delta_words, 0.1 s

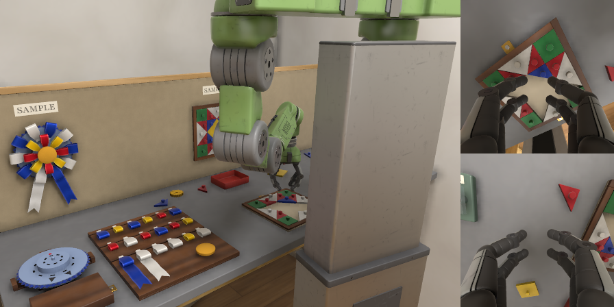R 374 508 1352, 0 100 0, -62 0 -79, 32, tips 18 -24 146, 18 24 146, -18 24 146, -18 -24 146. L 196 516 1218, -1 100 0, 100 1 5, 32, tips 18 24 146, 18 -24 146, -18 -24 146, -18 24 147. Base. Camera 1452, 0 31 95, 100 0 0

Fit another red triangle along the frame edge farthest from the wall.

R right 0 close 1t500500500i500500500m500500500r500500500 L left 3 up 7 away 2 tipaway 0 open 1t500500501i500500500m500500500r500500500 B500500500
